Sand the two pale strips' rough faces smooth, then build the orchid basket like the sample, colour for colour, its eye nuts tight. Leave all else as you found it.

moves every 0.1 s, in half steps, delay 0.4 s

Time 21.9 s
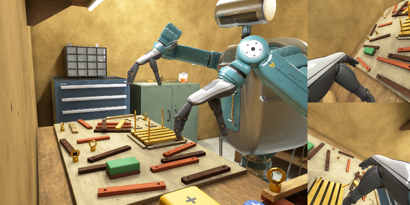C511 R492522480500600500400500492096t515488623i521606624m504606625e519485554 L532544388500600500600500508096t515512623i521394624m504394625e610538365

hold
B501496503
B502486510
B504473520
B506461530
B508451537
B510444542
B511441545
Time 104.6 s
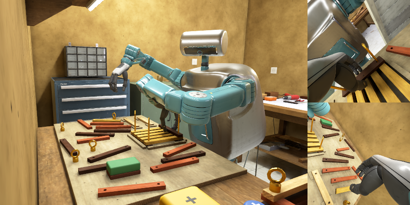C511 R456537543500600500433500426036t515521624i522572626m504572626e489502632 L519572489501600499411501455031t515477624i521431625m504431625e535536426

R460514383500468500500e457496390 L491426467500436500500t500498500e553454454
R458524382500468500500e460512385 L489432457502436500500e562462452
R460538385500468500500e464526384 L485440446502436500500
R461554389500468502500 L483448437500436500500
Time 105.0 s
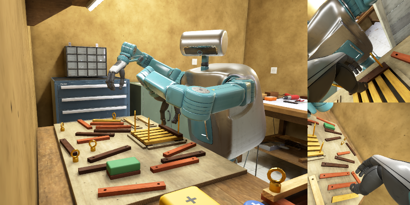C511 R453534534500600500441500419034t515522624i522571625m504571625e485500622 L519562489501600499418501443038t515481624i521428625m504428625e537532424

R466572402498468502500 L481456430500436500500
R471590420498468502500 L481464428500436500500
R478604442500468502500 L479470426500436500500
R485600464500472502500e496564452 L480474424498438500500
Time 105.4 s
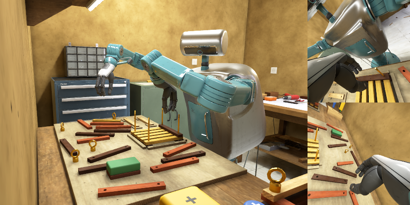C511 R444539509501600501461501408034t515522624i522571625m504571625e476501598 L517548480501600500453501412036t515479624i521428625m504428625e550523414

R494582482500478502500e498548471 L478480422498438500500
R497558493500486502500e499534485 L478482422500436502500
R498530498500494500500e501518496 L478486422500436502500
R500508500 L478488422498436500500
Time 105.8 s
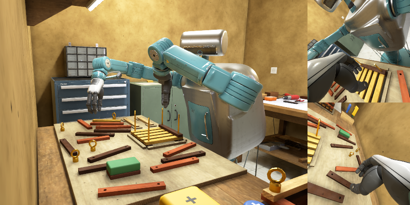C511 R438557491500600501484501401034t515522624i522571625m504571625e473515578 L513540465501600501498501400036t515479624i521428625m504428625e564521407

L478490422498436500500
L479492420498436500500
L479494420500438502500e531494497
L479496420500438502500e527492498
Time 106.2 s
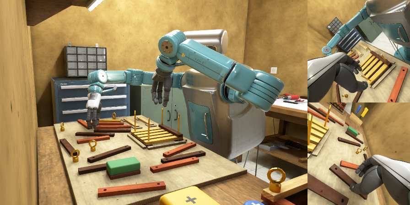C511 R437570489500600500496500400034t515522624i522571625m504571625e473523574 L508536448500600501544501410036t515479624i521428625m504428625e576519404

L479498420498436500500
L479500420498436500500
L476500421498436502500
L479504426498438502500
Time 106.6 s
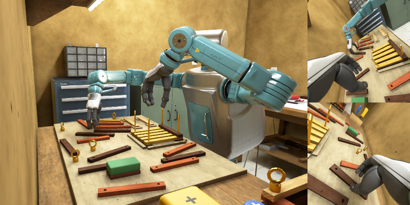C511 R438570489500600500496500400034t515522624i522571625m504571625e473523574 L504534431500600501580500440036t515479624i521428625m504428625e583519403

L483514437500446500500
L488518454500460500500
L493512478498478500500
hold
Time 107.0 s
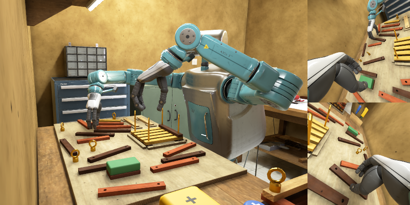C511 R438570489500600500496500400034t515522624i522571625m504571625e473523574 L499534413500600500599500483036t515479624i521428625m504428625e585518403

L500502502
hold
hold
R498518500
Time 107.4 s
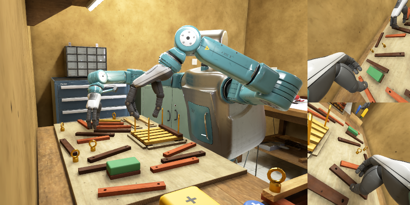C511 R438570489500600500496500400034t515522624i522571625m504571625e473523574 L496536403500600500599500513036t515479624i521428625m504428625e585519403

R498534500
R498542498 L500500500
R500536498t500502500i500499500m500497500
R500522500t500507500i500493500m500491500
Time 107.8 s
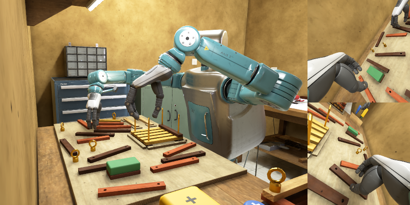C511 R438570489500600500496500400034t515522624i522571625m504571625e473523574 L496536403500600500599500513036t515479624i521428625m504428625e585519403

R500510500t500511501i500490501m500488500
R500504500498500500500t500510501i500489501m500495500
Rt500499500i500495500
R500504500500500500500t500504498m500497499
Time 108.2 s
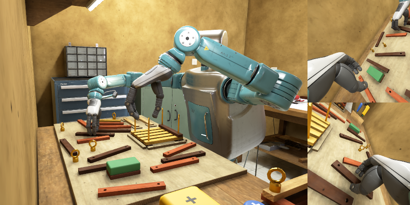C511 R437577488500600500496500400033t515523624i522571625m504570625e473527573 L496536404500600500599500513036t515479624i521428625m504428625e585519403

Rt501510497i499495498m500495499
Rt501516496i499492497m500494498
Rt501518495i499491497m501494498
R500496500
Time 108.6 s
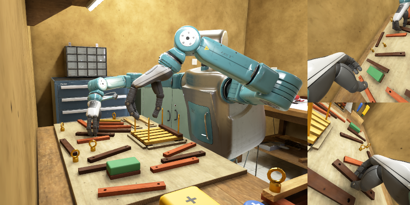C511 R437578488500600499496499400019t515528626i522562626m504563626e472528574 L496536404500600500599500513036t515479624i521428625m504428625e585519403

R500474500500504500500
R502444498500512500500t502516495
R513412497500528500500e502432517
R528392492500542500500e509408523
R555390483500550500500e519396516
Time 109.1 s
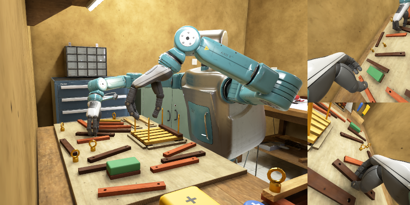C511 R437578489500600500496500400017t515530625i521562625m504562626e472528574 L496536404500600500599500513036t515479624i521428625m504428625e585519403

R581402475500554500500
R605426470500556498500
R618446467500558498500
R625464462500558498500e562412450
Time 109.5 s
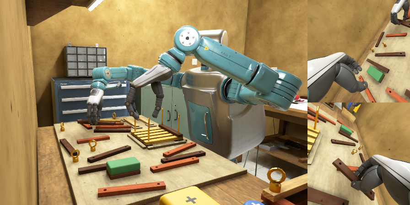C511 R440562488500600500477500403017t515530624i521562626m504562626e473515577 L496536404500600500599500513036t515479624i521428625m504428625e585519403

R627478462498556500500e570424432
R618494465498552500500
R601506471500544498500e548482429
R566520480500530498500e518514447
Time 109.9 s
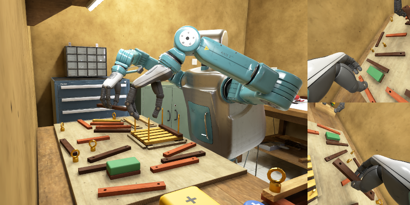C511 R461545482500600501441500419017t516530624i521562626m504562626e481494574 L496536404500600500599500513036t515479624i521428625m504428625e585519403

R531528490498518498500e495528468
R509522498e490520488
R502508498500502500500e497508495
hold
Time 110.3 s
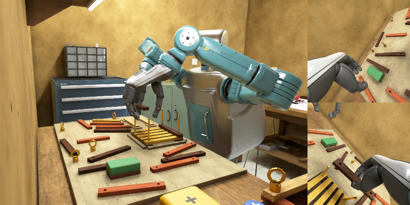C511 R485543475500600501416500446017t516530624i521562626m504562626e494483560 L496536403500600500599500513036t515479624i521428625m504428625e585519403

hold
hold
hold
R498504500502498502500
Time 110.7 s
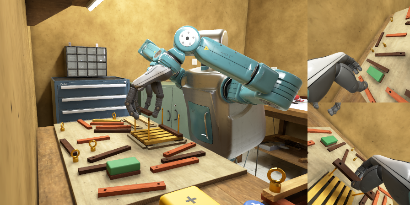C511 R489547474500600500412500453017t516530624i521562626m504562626e494487556 L496536404500600500599500513036t515479624i521428625m504428625e585519403

R496508499501494504500t500515496m500493497e491514496
R498510500e486518499
R498508502500498502500e487516501
R500510500e490516498
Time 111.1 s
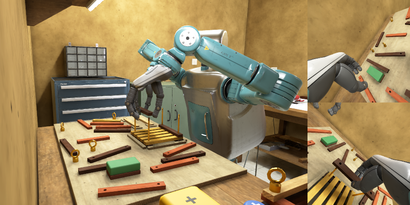C511 R489547473500600500412500453017t516530624i521562626m504562626e494487556 L496536404500600500599500513036t515479624i521428625m504428625e585519403

R500512500e489520495
hold
R500502500
hold
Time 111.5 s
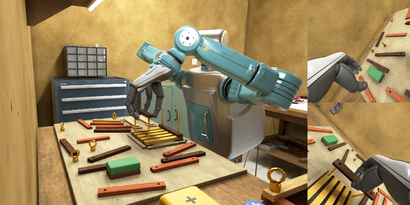C511 R489549474497600501413498451017t515530625i521562626m504562626e492489556 L496537404500600500599500513036t515479624i521428625m504428625e585519403

hold
R500506500500502498500
R500514500e490518498
R498516498e486526497
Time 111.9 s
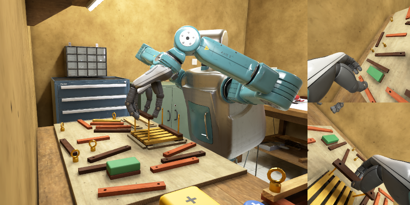C511 R489550473497600501413498451017t515530625i521562626m504562626e490492555 L496536404500600500599500513036t515479624i521428625m504428625e585519403

R498514500e491520496
R500508500e494512499
hold
hold
hold
